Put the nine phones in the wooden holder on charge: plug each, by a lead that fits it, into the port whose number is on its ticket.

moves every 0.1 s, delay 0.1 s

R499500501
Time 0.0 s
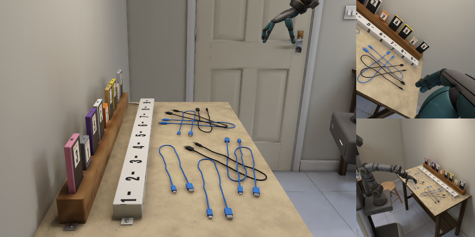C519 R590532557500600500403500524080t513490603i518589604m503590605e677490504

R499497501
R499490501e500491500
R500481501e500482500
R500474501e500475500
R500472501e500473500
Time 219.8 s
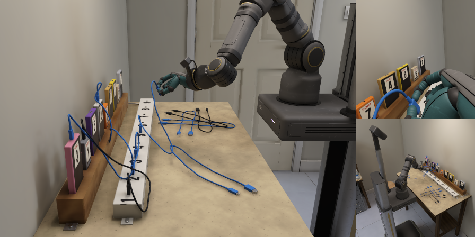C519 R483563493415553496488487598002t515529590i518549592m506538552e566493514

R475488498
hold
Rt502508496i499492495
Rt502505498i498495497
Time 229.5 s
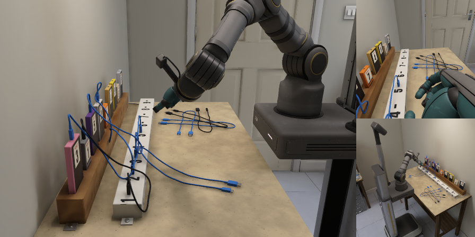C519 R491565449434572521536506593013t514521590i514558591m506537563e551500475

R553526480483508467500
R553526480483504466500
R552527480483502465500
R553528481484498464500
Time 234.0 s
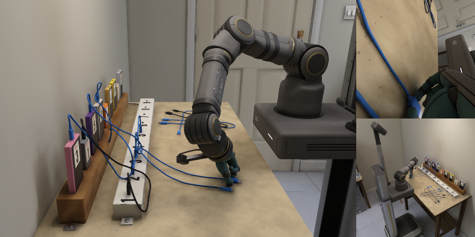C519 R537608436535593490534498594005t514527589i515552590m506537558e537523477

hold
hold
Rm500500498
hold
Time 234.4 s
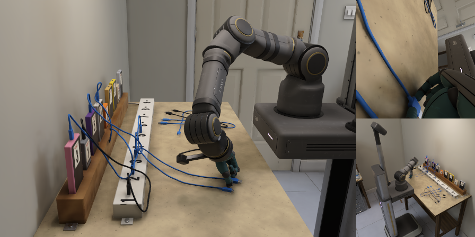C519 R537608436535593490534498594005t514527589i515552590m506537556e537523477

hold
Rm500501498
hold
hold
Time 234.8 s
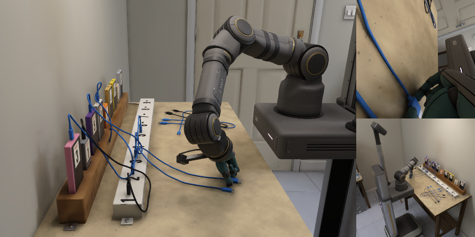C519 R537608436535593490534498594005t514527589i515552590m506537554e537523477

hold
R498489502501500502500
R496476504503499505500t502508497i502491497
R488463514507497515500t501507497i501492496
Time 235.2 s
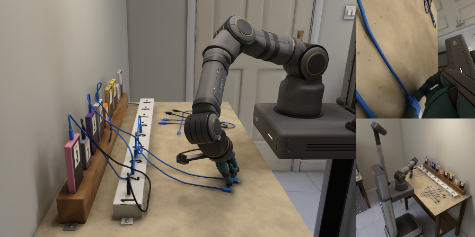C519 R536608436534593490534498594005t514527590i515551591m506538553e537522478

R479459524511495525500t501504499i501495498
R469467536514493533500t501506498i501495497
R463478542514492537500i501494497
R460486546512491538500t500508496i501493496
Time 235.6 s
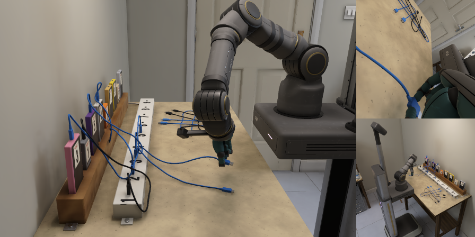C519 R530596443511599501531496595005t515526590i515551591m506538553e542510480

R459489547511491539500t500509496i501492496
R460491547509490540500
R461492546508490540500t501511495i502490495
R462493545507489540500
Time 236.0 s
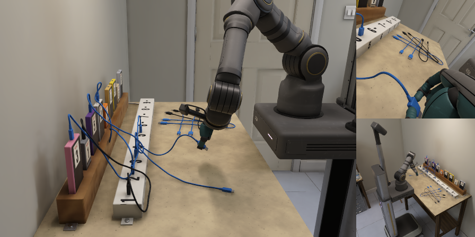C519 R515592459467593512523496597005t515527590i515551591m506538553e549499482

R462494545506489540500
R463495544505488539500
R464497541503487538500
R465503535501486536500
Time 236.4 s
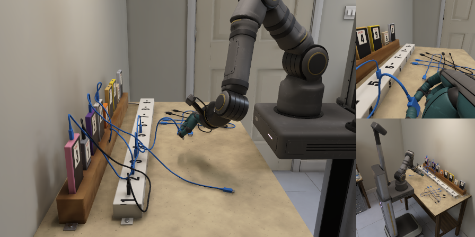C519 R500589473427568511512497599005t515527590i515551591m506538553e552496482

R466509528499486532500
R476510518498489522500
R487507509498493512500
R496503504499497505500
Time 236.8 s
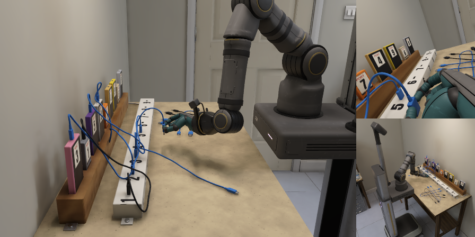C519 R488590483407537499498499600005t515527590i515551591m506538553e548502480

Rt501507497i501493496
Rt501504499i501495498
hold
hold
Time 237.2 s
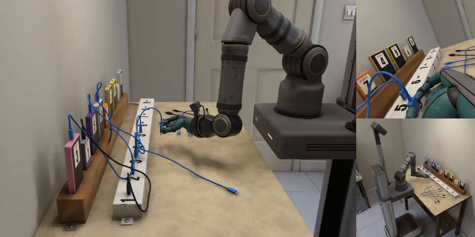C519 R487590483406533496496500600005t515527590i515551591m506538553e547503479

Rt500505498
hold
hold
hold
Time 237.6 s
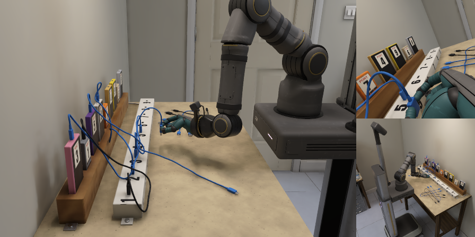C519 R487590483406533496496500600005t515526590i516551591m506538553e547504479

hold
R491500495499501499500
R482501489499502499500t501508497i501493496m500500501
R474501485499502498500t501510496i501490495
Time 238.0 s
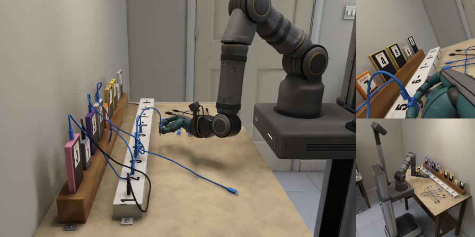C519 R486590483406533496496500600005t515526590i516551592m506538553e546504479

R472501483499502498500t501510495
R472501483498502498500t501511495
R474502485498503498500m500500499
R478503489i502489494
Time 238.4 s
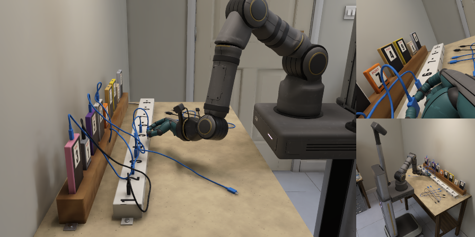C519 R477591477406535499499502600005t515527590i515551592m506538553e545507478

R483505495
R490504498
hold
R498501501
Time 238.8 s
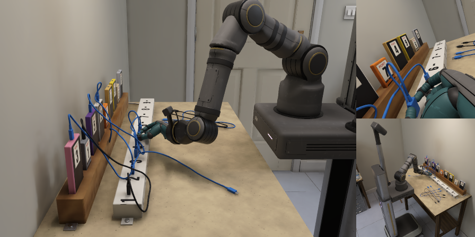C519 R472593475407536500501503600005t515527590i515551592m506538553e543510478

hold
hold
hold
hold
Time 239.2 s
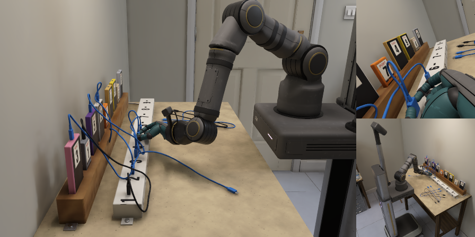C519 R471593475407536500501503600005t515527590i515551592m506538553e543511477

hold
hold
hold
hold
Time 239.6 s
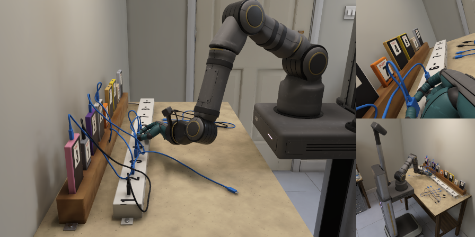C519 R471593475407536500501503600005t515527590i515551592m506538553e542511478

hold
hold
hold
hold
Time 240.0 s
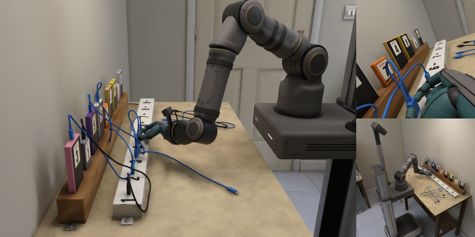C519 R471593475407536500501503600005t515527590i515551592m506538553e542511478

R500499501501500500500
R500499501503499500500
R500499501505498500500
R500500501
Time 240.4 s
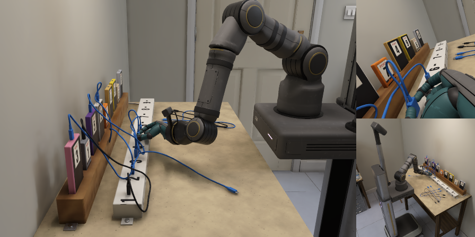C519 R471593475407536500500501600005t515527590i515551592m506538553e543511477

R500502501
R500504500
R500505500
hold
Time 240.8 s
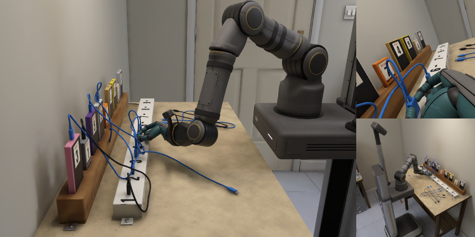C519 R471594475407536500499498600005t515527590i515551592m506538553e542512477

R500502501501500500500
R499502501
R499502501t501513494i503487493
R499502501t501515492i503485491
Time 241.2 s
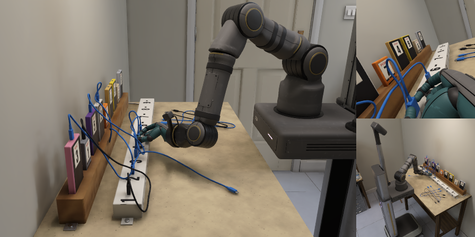C519 R471594475407536500499497600005t515526590i515551592m506538553e542513476

Rt502518491i504483490
Rt502520489i504482488
Rt502522487i504480486
Rt502523486i505479485
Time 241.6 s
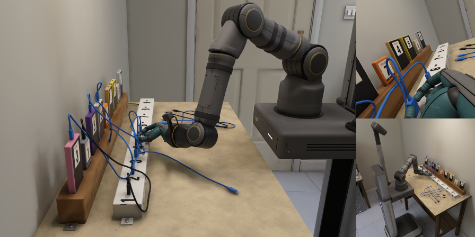C519 R471594475407536500499497600005t516527591i515551592m506538553e542513476

hold
R499501500501499500500
R500501500502497502500
R500502500503496502500
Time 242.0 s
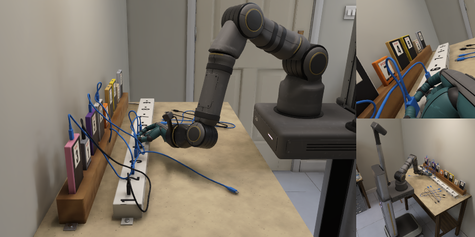C519 R471594475407536500499496600005t516527591i515551592m506538553e542513476

R500503500504497502500
R499505500
R499506500503499500500
R499507500503499500500
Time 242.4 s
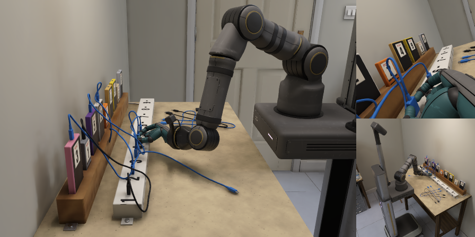C519 R471595475406533499496492600005t516527591i515551592m506538553e542514475

R499507500503499500500
R499508500
hold
R499508500
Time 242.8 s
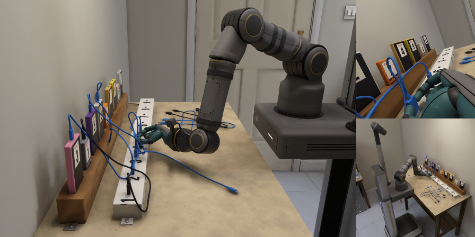C519 R471596475406533499495489599004t518527591i515551592m506538553e541516474

R499508500
R499509500
R498507501
R499507501
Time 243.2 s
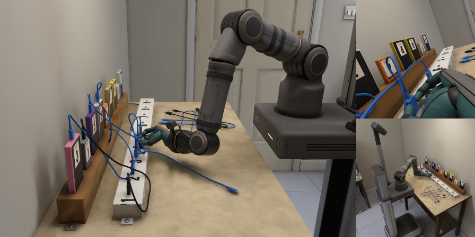C519 R471597475406533499495489599004t518528591i515551592m506538552e541517474

hold
R499508500
hold
hold
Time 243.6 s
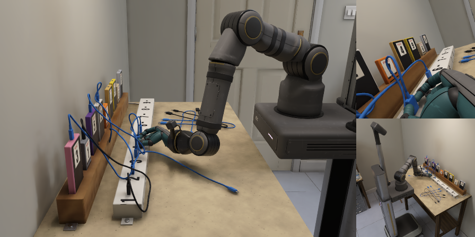C519 R472597475405533499495489599004t519528591i515551592m506538553e541517474

hold
R498503500498500499500t499520488i504480487m500500501
R498500500495500499500t498510495i502490494m500499504
R498497500493500499500t496499499i500502499m500499508
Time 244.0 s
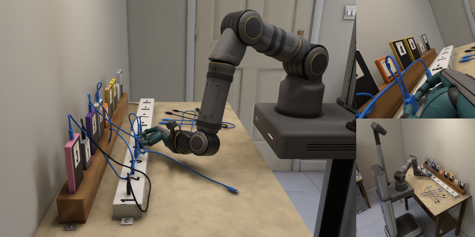C519 R472597475406533498495490599004t519528591i515551592m506538553e541517474

R500495500493500499500t495493501i499507500
R510493500t495492501i499507500m499500505
R521492500497501500500t497493500i499506500m499500503
R532492497497502500500t499498499i499502500
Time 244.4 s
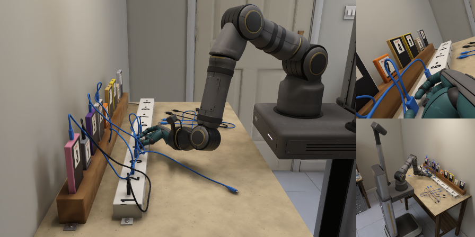C519 R474595474406534496495497600014t514521591i514558592m505537561e542512476

R538492493495505500500m500500501
R545493482490510499500i500499500
R550493472486517498500
R551495461484522495500
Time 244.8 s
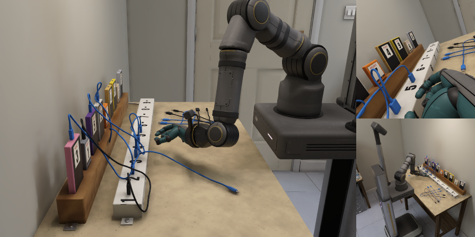C519 R486593471406534500502505600014t514521590i514558592m505537562e545508475

R550497454484525491500
R547498450485527485500
R546498450486527479500
R542497452487525473500
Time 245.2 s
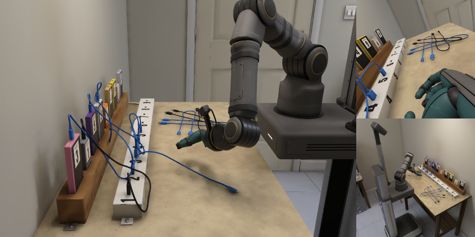C519 R503592457413546519531520593014t514521590i514558592m505537562e548507471

R538496456487522469500
R534496461486518466500
R530497465485515465500
R527497469483512464500e486514510
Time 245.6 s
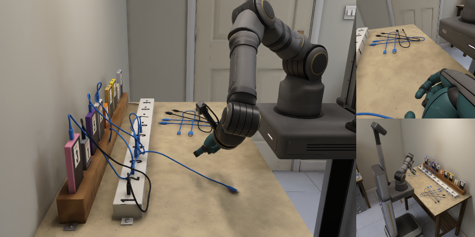C519 R519592441445579528561515578014t514521590i514558592m505537562e547511470

R524497472481509464500e484515513
R522497474479507465500
R521499476477506466500
R519504479475505468500
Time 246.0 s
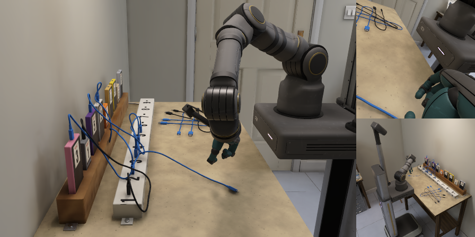C519 R527592433478596515571505570014t514521590i514558592m505537562e543515473

R517510482474504469500
R512518486477503474500
R507523491482503480500e485529516
R503519496488502488500e489523513
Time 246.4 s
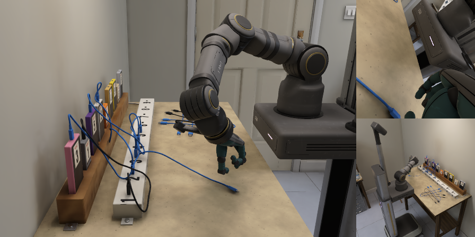C519 R534597425514598487575498566014t514521590i514558592m505537562e536523480

R502511499
hold
hold
hold
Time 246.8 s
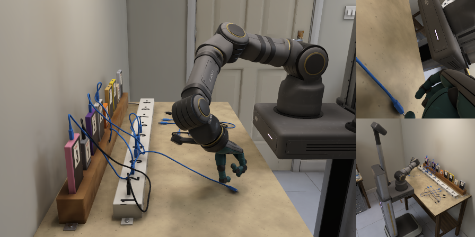C519 R535600425519596482575497566014t514521590i514558592m505537562e534527482

hold
R501502503497499504500t501505500i501495500
R502505505493498508500
R503507507490497511500i501495500
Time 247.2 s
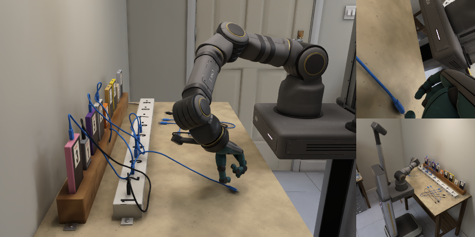C519 R535601425517597480575500566011t514523590i515556592m505537562e534526482

R504507507489497512500i500496500
R504507507489497513500t500501500
R504507507490497512500t500502500
R503508506493497508500t500498500
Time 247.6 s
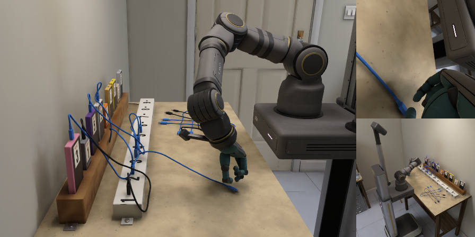C519 R536603427505595469571519568005t515526590i515551592m505537562e534520489

R501509503496498504500t500501499i501497498m500500499
R498508500t500501500i500499500m500500501
R497506498t500501500i500499500m500500501
R496504497t500503499i500498499m500500498
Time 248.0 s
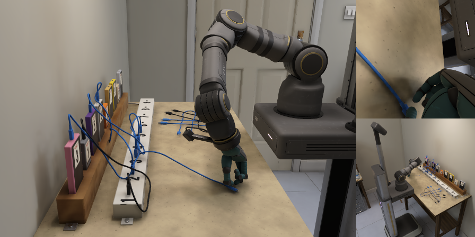C519 R536606427500593464569526568004t515527590i515550591m505537562e535518492

R496502497t500501500i500501500m501500500
R496501497m500500501
R496501497t500500501m500500501
R495501496
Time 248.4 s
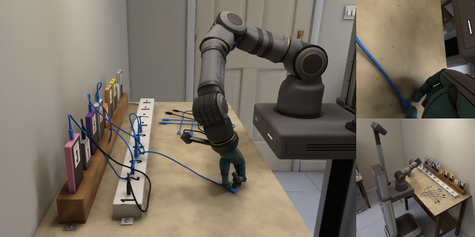C519 R534607426501593464569526568003t515528590i515551591m505536562e534520491

R495502496
R496502497t500499501
hold
Rt500499502
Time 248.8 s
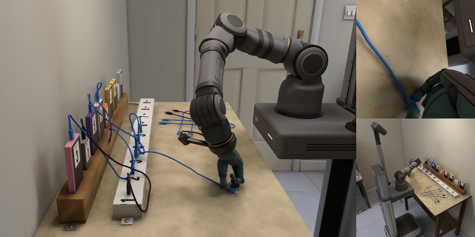C519 R533607424500593464569526568003t514528590i515551591m505537562e534521489

Rt500499501
hold
Rt500500499i499501501
hold
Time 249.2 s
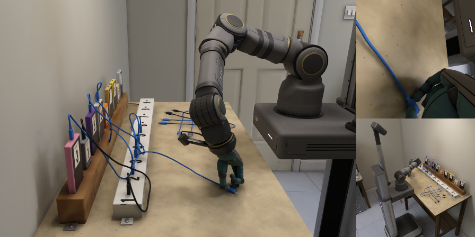C519 R533607425501593464569526568004t514527591i515551591m505537562e534521489

Ri499501502
hold
hold
R499502500503501496500t500497500i499504501
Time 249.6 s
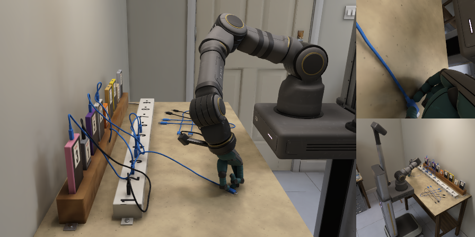C519 R533607425501593464569526568003t514527590i515551591m505536562e534521489

R499503500507501493500i499505501
R499503500510501490500i499506501
R500503500511501488500i499506502
R500503500511501488500
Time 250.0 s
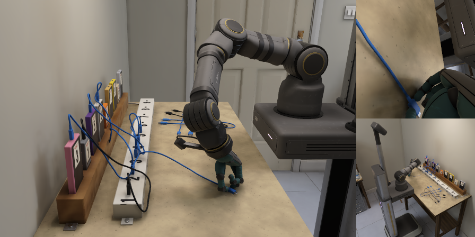C519 R533608424508596472571515569007t514525590i515553591m505536562e534524486

R500504501510501489500
R500503501507500492500i499504502
hold
hold
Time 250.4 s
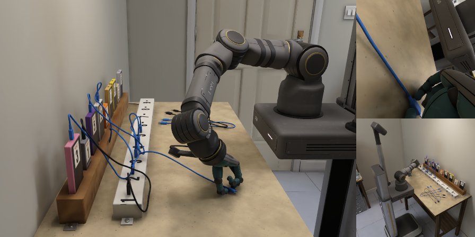C519 R533608425519597482572499569008t514525590i515554591m505536562e534531480

hold
hold
hold
Rt501500501
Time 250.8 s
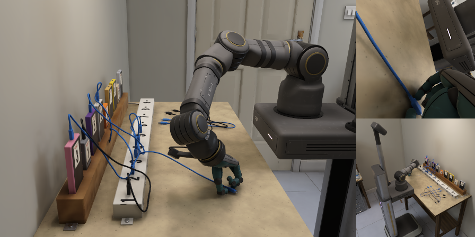C519 R533608425519597483572498569008t514525590i515554591m505536562e534532479

Ri499504503
hold
hold
R502496502495501505500i499502502
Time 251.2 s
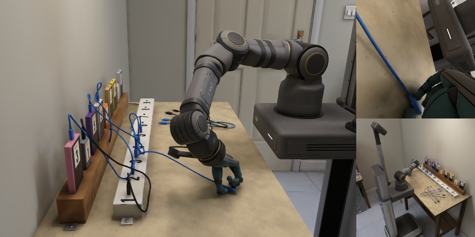C519 R533608425519597483572498569008t514525590i515554591m505536562e534532479

R503492503490501511500i500500501
R507491507485500516500t500503499i501497499m500500499
R509494509484500516500t500504498i501495497m500500497
R508498508488500512500
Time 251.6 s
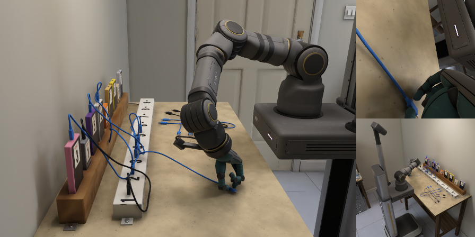C519 R534606425507596472572515568006t515526590i515553592m505537562e534525485

R504502505t500500501i500501500m500500501
R500503501t500499500i500500501m500500502
R497503498t500501500i500498500m500500499
R497502498t500502499i500496499m500500497
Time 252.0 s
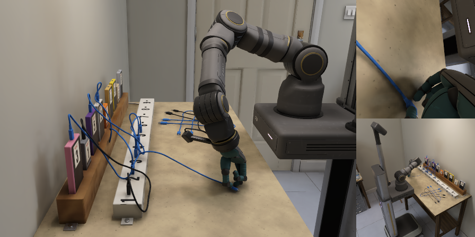C519 R535607426500593464570526566004t515527590i515552591m505536561e534519491

R497502498t500500501i500500501m500500502
R497502498t500501500i500499500m500500502
R496502497t500503499i500498499m500500499
R495503496
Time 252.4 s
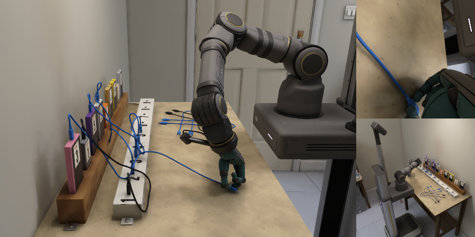C519 R534607425500593464570526566002t515528590i515550591m505536561e534520490

R494503496i500498500m500500497
R495503497m500500497
R497503498
Rm500500498
